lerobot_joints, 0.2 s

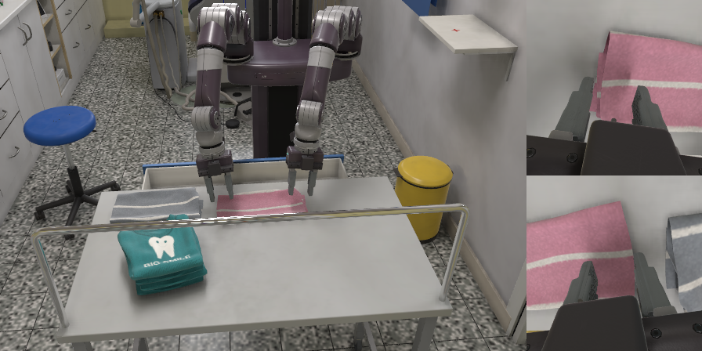R joints 11 64 1 74 18 31 -24, 604 -259 855, 21 12 -97, -1 -99 -13, 42. L joints -22 73 -8 68 3 34 20, 602 -36 854, 20 -12 -97, 0 -99 12, 45. Torso joints 727. Base. Camera 1737 -233 1696, -82 7 -57, 9 100 -1
{"right_j1.pos": 11.0, "right_j2.pos": 63.9, "right_j3.pos": 1.0, "right_j4.pos": 74.3, "right_j5.pos": 17.7, "right_j6.pos": 31.4, "right_j7.pos": -24.2, "right_grip.pos": 45, "left_j1.pos": -21.8, "left_j2.pos": 73.0, "left_j3.pos": -7.8, "left_j4.pos": 67.8, "left_j5.pos": 3.3, "left_j6.pos": 33.5, "left_j7.pos": 19.8, "left_grip.pos": 48, "t1.pos": 727.4, "forward.pos": 0.0, "left.pos": 0.0, "turn_left.pos": 0.0}

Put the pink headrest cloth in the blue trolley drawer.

{"right_j1.pos": 10.8, "right_j2.pos": 64.9, "right_j3.pos": 1.1, "right_j4.pos": 73.8, "right_j5.pos": 16.6, "right_j6.pos": 30.6, "right_j7.pos": -23.3, "right_grip.pos": 45, "left_j1.pos": -22.0, "left_j2.pos": 74.6, "left_j3.pos": -7.9, "left_j4.pos": 66.1, "left_j5.pos": 2.4, "left_j6.pos": 33.9, "left_j7.pos": 20.7, "left_grip.pos": 51, "t1.pos": 727.3, "forward.pos": 0.0, "left.pos": 0.0, "turn_left.pos": 0.0}
